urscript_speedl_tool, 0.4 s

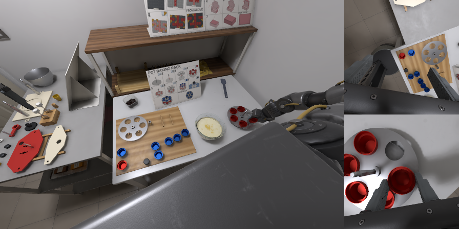R 571 682 452, 11 94 33, 95 0 -32, 52. L -449 269 166, 0 100 0, 31 0 95, 110. Base. Head -26 54. Camera 1511, 0 81 58, 100 0 0

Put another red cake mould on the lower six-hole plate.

speedl(in_tool([-0.010, 0.001, 0.024, 0.00, 0.00, 0.00]), a=5) # right
rq_move(161) # right
speedl(in_tool([0.000, 0.000, 0.000, 0.00, 0.00, 0.00]), a=5) # left
rq_move(0) # left
set_base([0.000, 0.000, 0.000])
set_head([0.00, 0.00])
